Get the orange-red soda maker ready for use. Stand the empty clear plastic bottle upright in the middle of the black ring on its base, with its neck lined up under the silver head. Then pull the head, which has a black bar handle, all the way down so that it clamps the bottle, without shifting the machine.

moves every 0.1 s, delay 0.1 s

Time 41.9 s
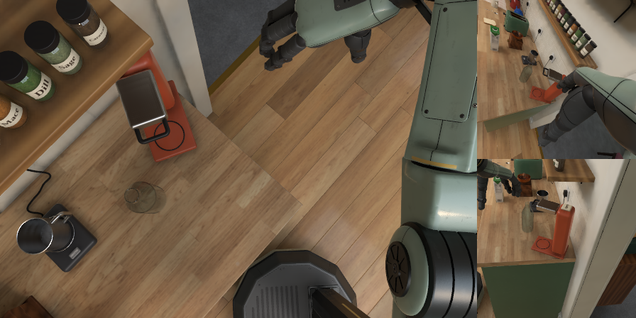C581 R532636310500600500400500496115t519487648i527625649m505626650r484626645e557602234

hold
R497508503500502500500
R493520509500505500500
R490529513500508501500
R487536514499510501500
R485542514499511501500
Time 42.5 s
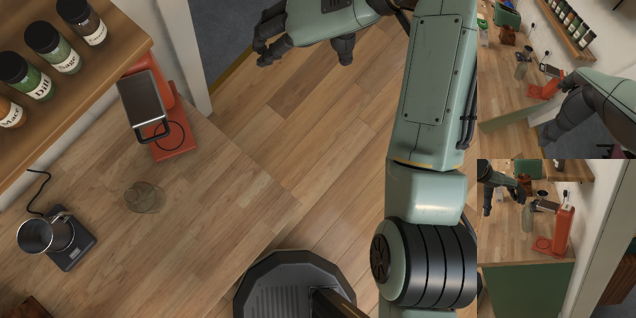C581 R529646315499600500400499505115t519487648i527625649m505626650r484626645e556612236

R483544511500512502500
R482546508500513503500
R480547505499514503500
R478548502498514504500
R477548498498514505500
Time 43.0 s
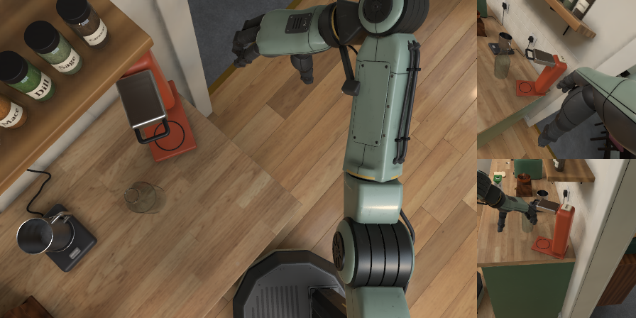C581 R518671319495600498405496530115t519487648i527625649m505626650r484626645e552641236

R477547495498515505500
R475546490498515506500
R475544485498515507500
R475542481497515508500
R474540479496515509500
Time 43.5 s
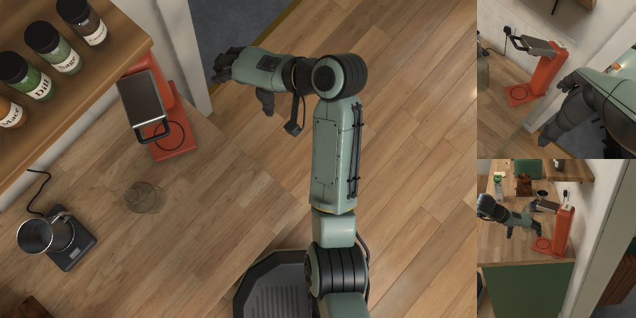C581 R504697314482598496419487557115t519487648i527625649m505626650r484626645e546673225

R474536476495515510500
R475533473495514510500
R477529472495514510500
R478526471494513511500
R479522470494512512500
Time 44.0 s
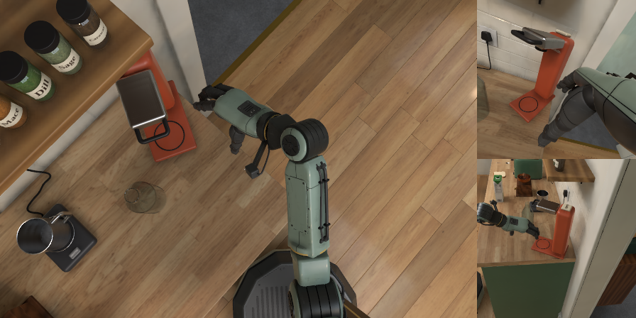C581 R488716298460592495444480580115t519487648i527625649m505626650r484626645e542703200

R479519469494512512500
R481516469493512512500
R482514469493512512500
R483511470493511513500
R484509471492510513500
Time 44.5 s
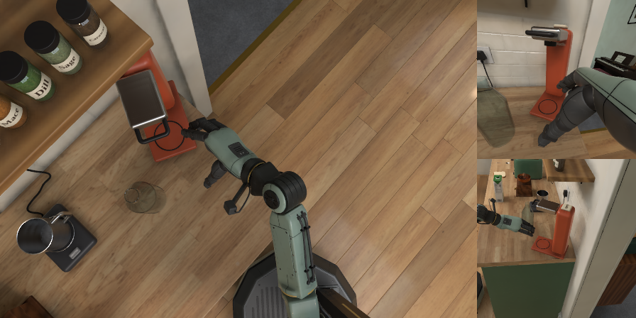C581 R476724281439579496470481593115t519487648i527625649m505626650r484626645e541717178

R486508472491510513500
R486507472491510514500
R487506473492509514500
R488504475492508513500
R490503478491508512500
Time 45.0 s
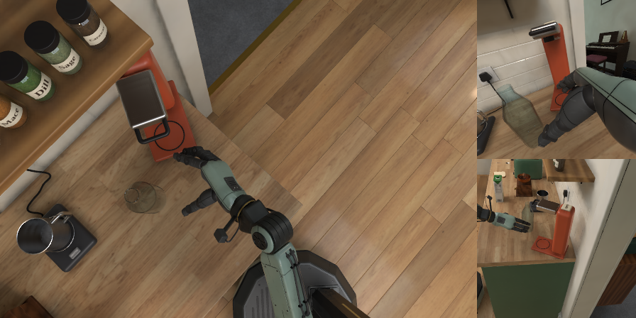C581 R469727267422562498490490599115t519487648i527625649m505626650r484626645e542723162

R492503481492507511500
R495502488495504508500
R497501495498501504500
R499501499499500501500
hold
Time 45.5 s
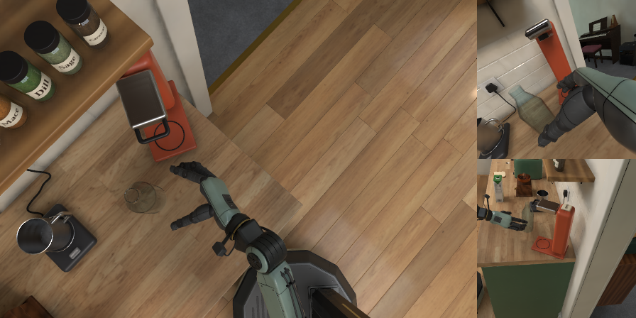C581 R465727261413550499499500600115t519487648i527625649m505626650r484626645e544725152

hold
hold
R491504500t500501500i500499500m500498500r500498500
R481509500t500504501i500498501m500499500r500495500
R473514500t500501500i500497501m500499500r500499500
R469516500t500503501i500495501m500496500r500498500
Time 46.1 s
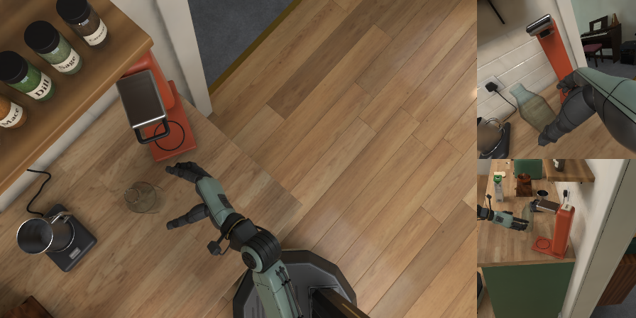C581 R461729261413550499499500600115t520489648i527624649m505625650r484624645e543725153

R469514500t500505500i500495500m500495500r500495500
R471512500t500507501i500496500m500494500r500495500
R476510499t500505500i500497499m500495500r500495500
R481507499t500504500i500496500m500495500r500495500
R490503500t500501500i500499500m500499500
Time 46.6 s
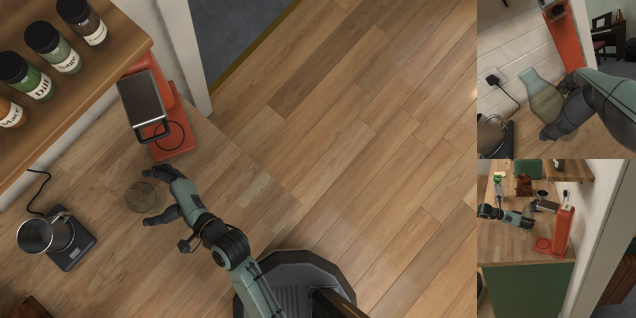C581 R445737261413550499499500600102t520496649i527617650m505618650r484618645e538724156

R497501500t500506501i500497501m500498500
Rt500501500i500499500
Rt500502500m500499500r500497500
Rt500506500i500497500m500498500r500496500
Rt500501500i500499500m500497500r500498500
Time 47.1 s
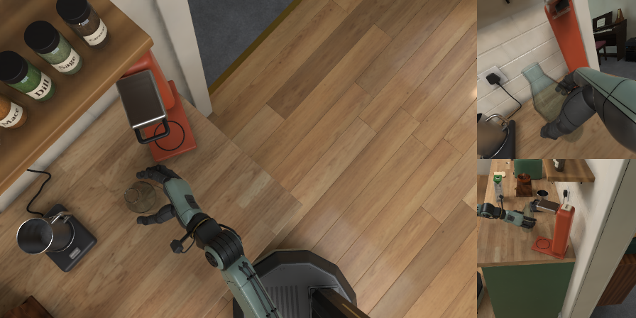C581 R442738261413550499499500600094t520501649i527613650m505615650r484612645e537724157

Rt500502500i500496500m500494500r500496500
Rt500504499i500493499m500491500r500493500
Rt500508500i500491500m500490500r500495500
Rt500501500i500499500m500499500r500496500
Rt500508500i500495500m500497500r500495500
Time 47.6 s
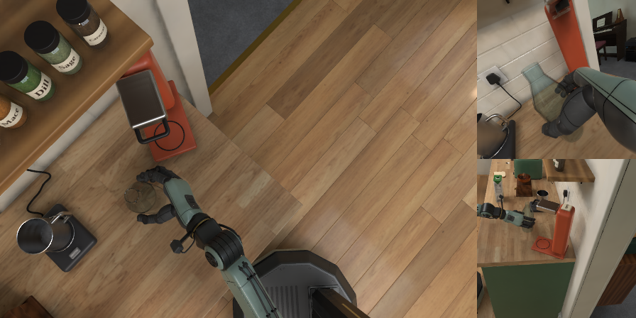C581 R442738261413550499499500600078t520507649i527605650m505605650r484605645e537724157

Rt500514500i500492500m500496500r500494500
Rt500517499i500491500m500494499
Rt500516499i500491500m500493499
Rt500516499i500491500
Ri500490500
hold
Ri500491500
R500498500
R500491500
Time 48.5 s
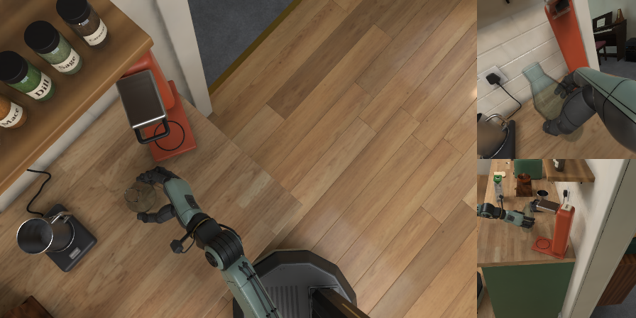C581 R442738261413550499499500600072t520511649i527602650m505603650r484601645e537724157

R501483501500501500500
R506478504500505500500
R512476508500510500500
R515485511500514500500
R516495513500515500500
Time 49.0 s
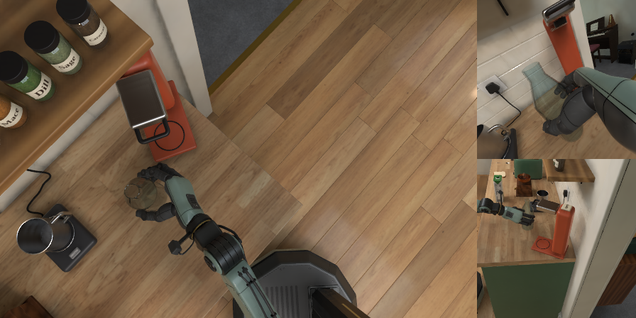C581 R446728264414550509510500599072t520511649i527602650m505603650r484601645e537724156

R516500514500516500500
R517501514500516500500
R517501514500516500500
R516502514501517500500
R516502514501517500500
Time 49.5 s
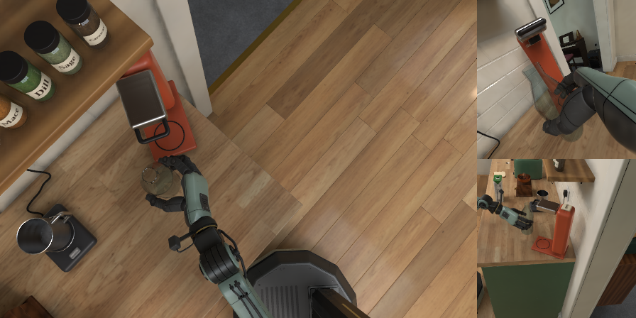C581 R455728272419550531537501593072t520510649i527602650m505603650r484601645e537724155

R515501513500515500500
R512501511500512500500
R509501508500510499500
R505501505500506499500
R502500502500502500500
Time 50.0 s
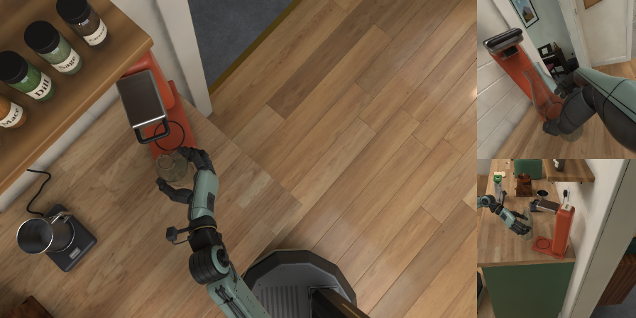C581 R463729280431550552560500580072t520510649i527602650m505603650r484601645e535724156

hold
hold
hold
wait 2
R495501512
R491501524
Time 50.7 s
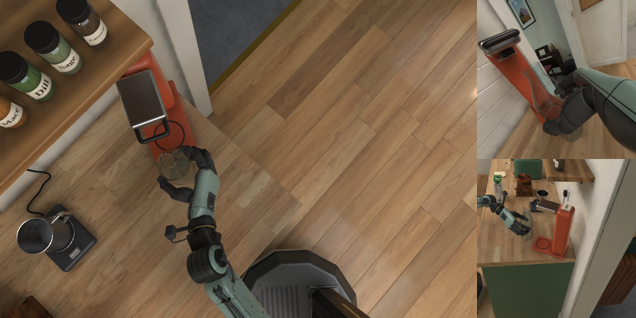C581 R463729280431550553561500579072t520510649i527602650m505603650r484601645e535724156

R488501533
R486502537
R485502538500500499500
R487502536
R491505526
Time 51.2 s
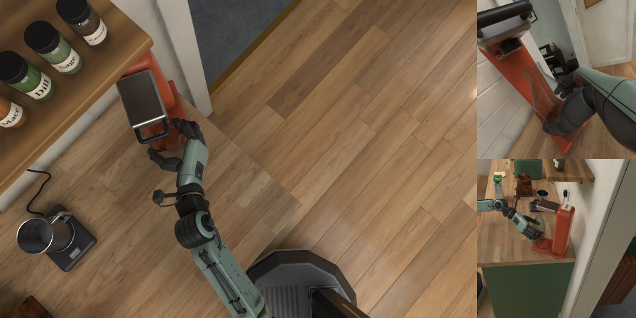C581 R455730300431550552561500579072t520510649i527602650m505603650r484601645e526717171

R495508515
R498507506
R499502502
hold
R500501500499500500500
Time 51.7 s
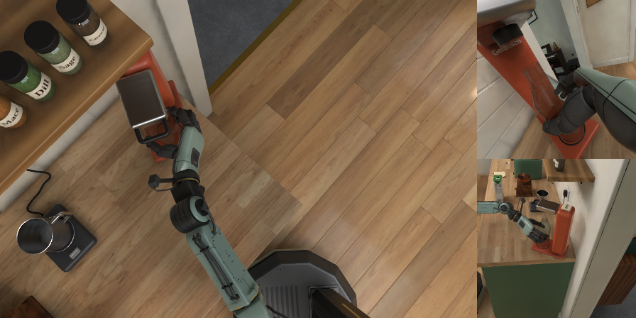C581 R453733306432550553561500579072t520510649i527602650m505603650r484601645e522713178

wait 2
Rt500513499i499493500m500496500
Rt500504500i500498500m500499500r500499500
Rt500499500i500501500m500501500r500501500
hold
Ri500501500m500501500r500501500
Rt500499500i500501500m500501500r500502500
Rt500497500i500503500m500503500r500504500
Rt499493500i500507500m500506500r500509500
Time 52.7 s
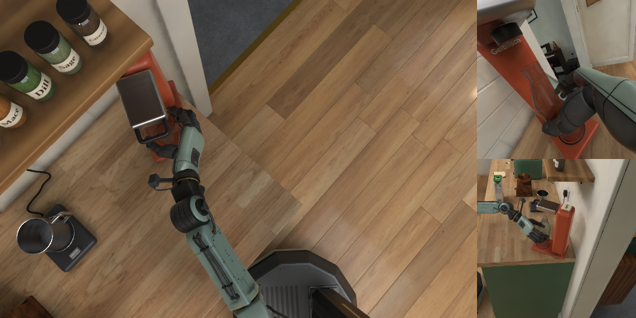C581 R453733306432551552561500579077t520508649i527604650m505605650r484603645e522713179

Rt499493500i500507500m500507500r500508500
hold
Rm500502500r500502500
hold
hold
R509497493501500499500t500496500i500504500m500504500r500504500
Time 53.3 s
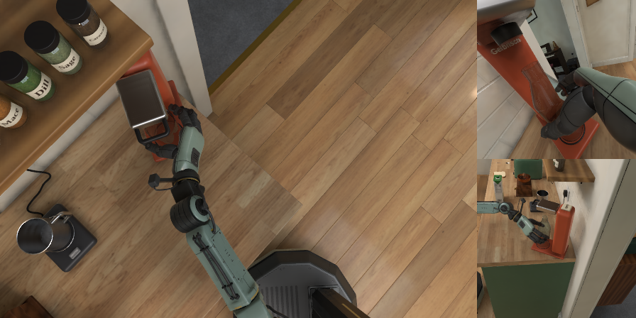C581 R453733306432551552561500579092t519500649i527611650m505612650r484612646e522713179

R519495485501500498500
R530492477502499498500
R535488471504499496500t500501500i500499500m500498500r500498500
R531483469506498492500t500501500i499500500m500499500r500498500
R522479471509497489500t500506501i500497500m500498500r500495500
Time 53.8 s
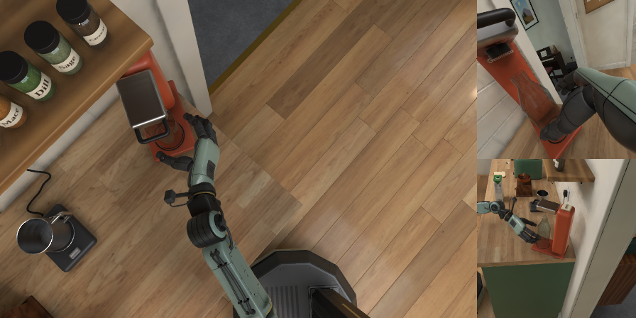C581 R467729295434553554560493580097t519497649i527614650m505614650r484614646e533721164

R512478476511497487500t500501500i500498500m500497500r500498500
R504478481512496487500t500504500i500496500m500495500r500496500
R499477485512496487500t500502499i500496500m500495500r500495500
R497477486512496486500t500503499i500495500m500495500
R496478486511496486500t500503500i500496500m500495500r500495500
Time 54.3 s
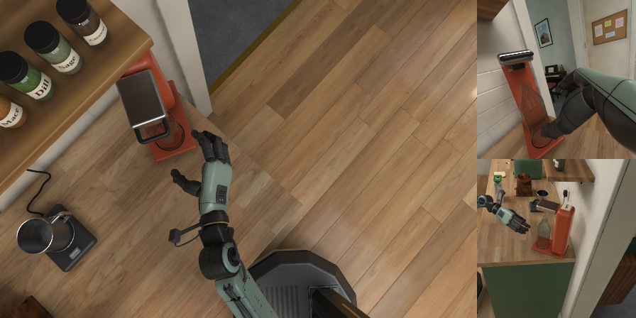C581 R472717284443556561550465579088t519502649i527610650m505609650r484609645e537724156

R496479488511497487500t500505500i500495500m500495500r500495500
R495478490512496487500t500505500m500495500r500495500
R494478491512496486500t500505500i500495500m500495500r500495500
R493478493511496486500t500507500i500496500m500495500r500495500
R492478494511496487500i500495500m500495500r500495500
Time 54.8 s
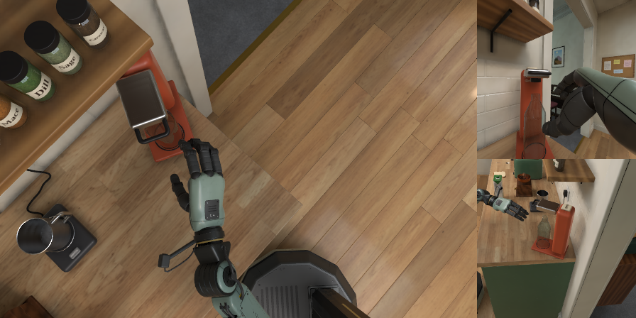C581 R470704278455555570529434570073t519509649i527602650m505601650r484600645e538725152

R491478496512496487500t500507500i500496500m500495500r500495500
R491478497512497487500i500494500m500495500r500495500
R490477499511497487500t500507500m500495500r500495500
R490478501511496487500i500494500m500495500r500495500
R489479503511496487500t500507500i500495500m500495500r500495500
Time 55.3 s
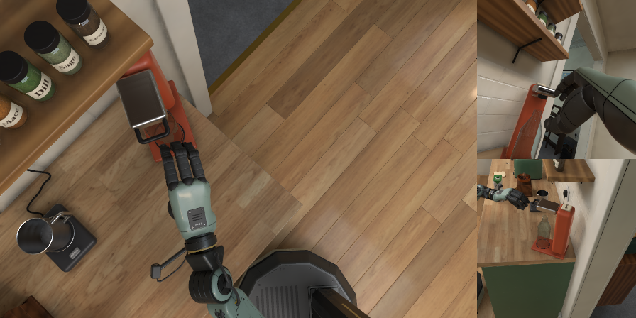C581 R465692277463550579507417556057t519517649i527595650m505594650r484593646e536724153

R489479504511496488500t500503500i500494500m500495500r500495500
R492483503509497491500t500504500i500494500m500495500r500495500
R495489502506498494500t500504500i500495500m500496500r500497500
R497494501503499497500t500504500
Ri500497500
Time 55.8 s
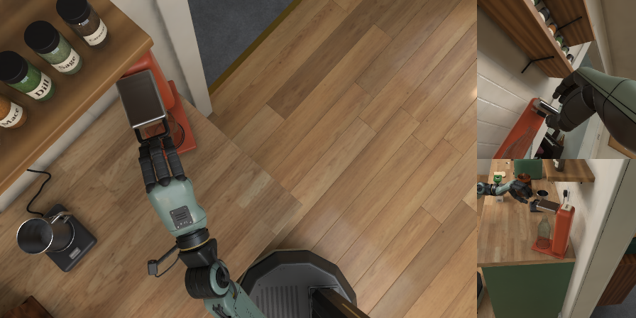C581 R460682278468542585486409540042t520525649i527586650m505586650r484586646e534723157

Rt500508499i500495499m500497500
Rt500501500i500500499m499500500
R500501500t500501500i500499500m500499500r500498500
R498503505
R496505511t500501500i500500501m500498500
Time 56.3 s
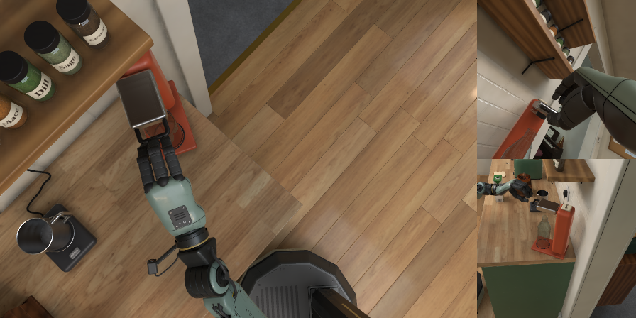C581 R460682279468542585486409539035t520529649i527583649m505584650r484585646e533723158

R495507514t500503500i500498500m500497500r500497500
R494507514t500505499i500497499m500499499r500495500
R495506513t500501500i500498500m500499500r500499500
R496506511t500502500i500497500m500497500r500498500
R498503507t500507499i500496499m500498500
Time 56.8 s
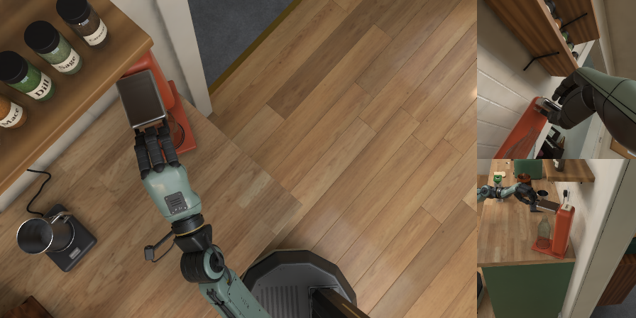C581 R457685286468542585486409539028t520533648i527580650m505581649r484580645e531721162

Rt500499500i500499500m500499500
Rt500501500i500499500
R500500499t501506498i500496499m500498499r500495500
Rt500499500i500500501m500499500r500499500
Rt500501501i500498501m500496501r500496500
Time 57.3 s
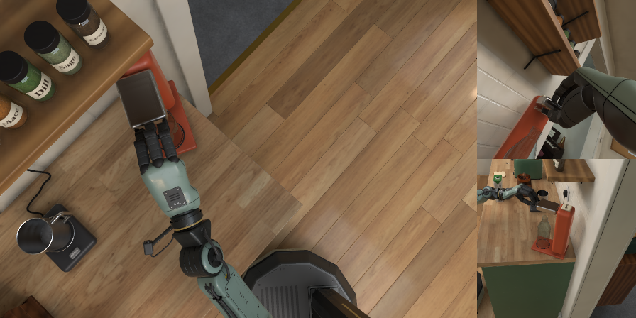C581 R457686287468542585486409539019t520538647i527575649m505578649r484577646e530721163

Ri500497501m500497501r500496500
Rt500502501i500494500m500495500
Rt500504500m500495500
Rt500507498i500495498m500497499r500499500
Rt501516495i500491497m500495498
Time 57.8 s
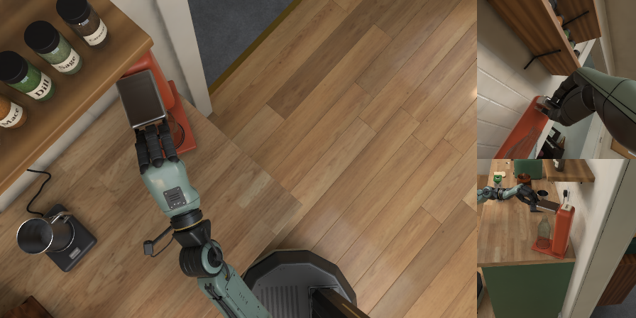C581 R457686287468542585486409539013t520539649i527571650m505572650r484572646e530721163

Rt499500500i500501500m500499500
Rt500502500i500498500m500499500r500496500
Rt501508497i500494498m500498499r500494500
Rt501512496i500492498m500497499
Rt501507498i500496499m500499500r500497499
R500502500t501509497i500495498m500498500r500495498
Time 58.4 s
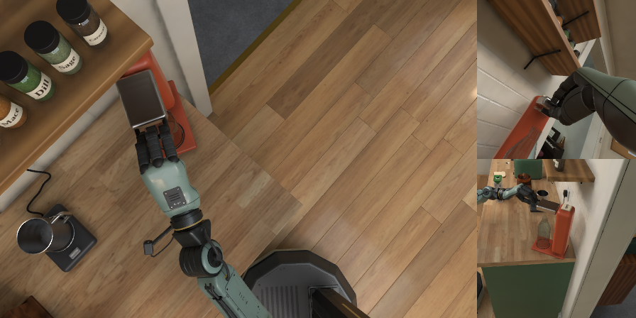C581 R457686287468542585486409539004t520544647i527567649m505569649r484570646e530721163

R500508500t502517494i500491497m500496499
R500516500t502520493i500489496m500495498
R500521500t502521493i499488496r501494498
R500522500499500500500m501495498
R500521500
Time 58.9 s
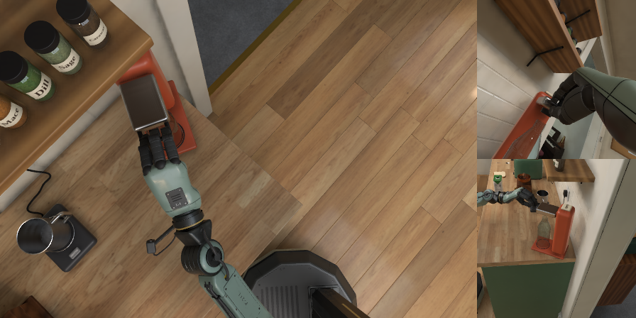C581 R457694287469542585485409539002t520546647i527566649m505568649r484570646e532722161

R500519500t502520492i500488495r500493497
R500512500
Rt502520492i500487495m500493498
R499506500
hold
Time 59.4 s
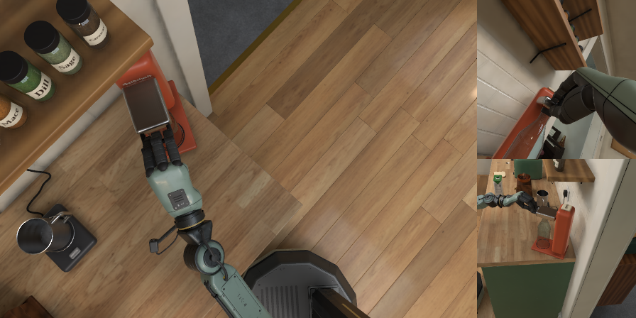C581 R457697287469541585485409538001t520547647i527567650m506568650r484571646e532722161

hold
Rt501515495i500489496m500494497r501494498
Rt500505499i500496499m500498499r500498499
Rt500499500i500501500m500501500r500501500
hold
Rt500499500
R499504501t500498500i500500499m500500499r500500499
Rt500496500i500502499m500502499r500502500
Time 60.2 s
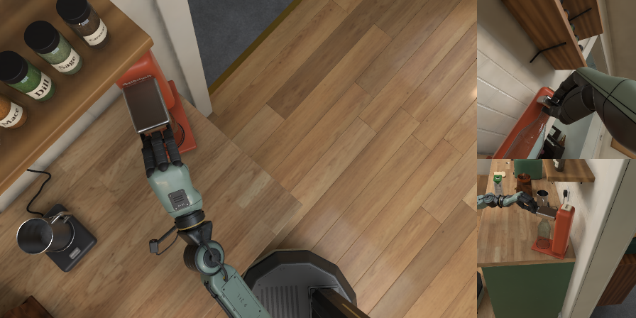C581 R457698287469542585485409539005t520546647i527570650m505571651r484574647e532722160

Rt500492500i500506499m500507499r500505499
Rt500493501i500507500m500507499
Rt500495501i500506501m500504500r500503499
R500499499t500496501i500505501m500502500r500503499
R503495490t500493500i501507500m500504500r500505499
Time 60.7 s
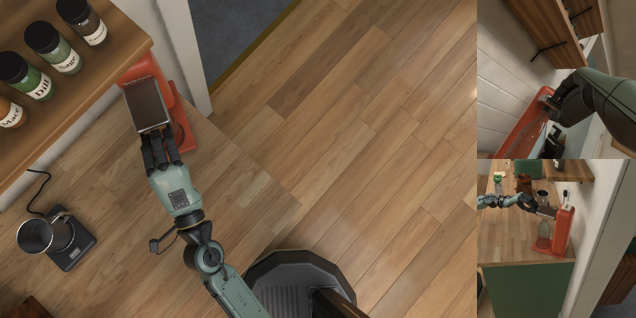C581 R457699287468542585485409540022t520537648i527579650m505578650r484580645e532722160

R507490480t500496500i500501500m500501500r500501500
R511484471t500495500i500502500m500504500r500502501
R513480465
R514479463t500494500i500505500m500506500r500505500
R514481464t500498500i500501500m500502500r500501500
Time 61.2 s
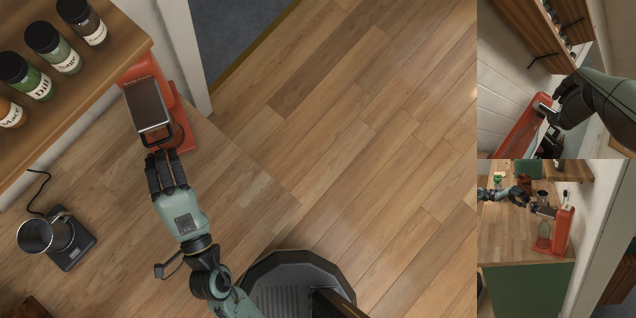C581 R462691273468542585485409540033t520530648i527583650m505583649r484583646e537725152

R511484470t500495500i500503500m500504500r500504500
R508488478t500493500i500506500m500506500r500506500
R505494489t500490500i500509500m500509500r500509500
R501498497t500489500i500511500m500510500r500510500
Rt500490500i500510500m500510500r500510500
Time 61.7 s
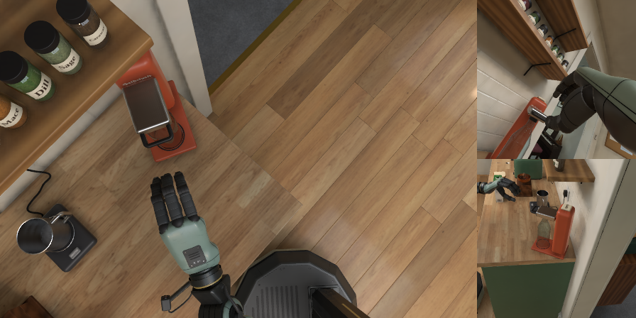C581 R467685261468542585485409540053t519520648i527592650m505593650r484593645e543726143

hold
hold
hold
hold
hold
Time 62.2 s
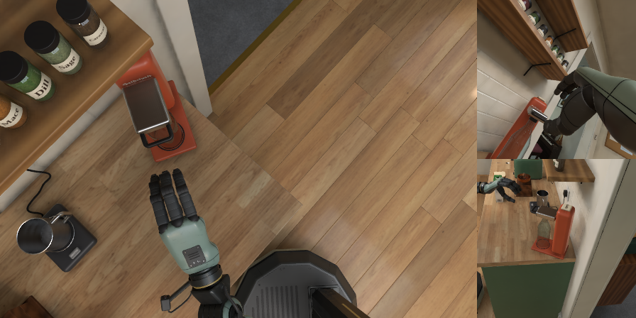C581 R467685261468542585485409540069t519512648i527600650m505601649r484601645e543726143

hold
hold
hold
hold
hold
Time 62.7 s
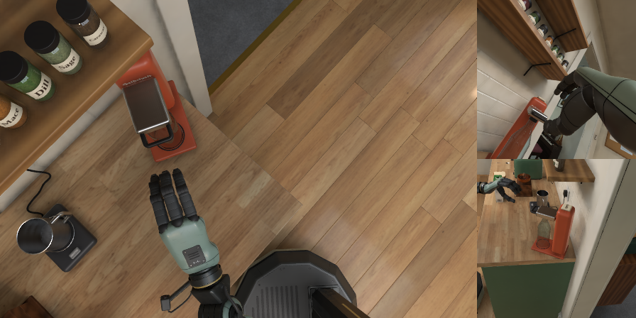C581 R467685261468542585485409540069t519512648i527600650m505601649r484601645e543726143

hold
hold
hold
hold
hold
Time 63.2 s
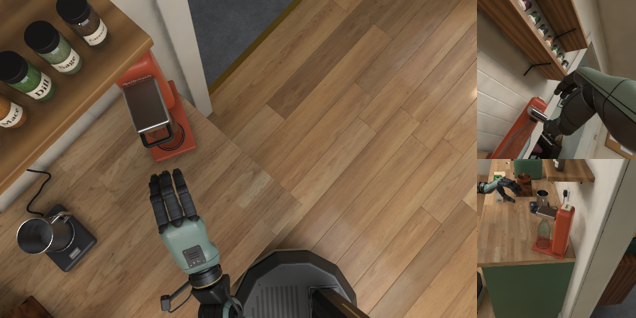C581 R467685261468542585485409540069t519512648i527600650m505601649r484601645e543726143

done
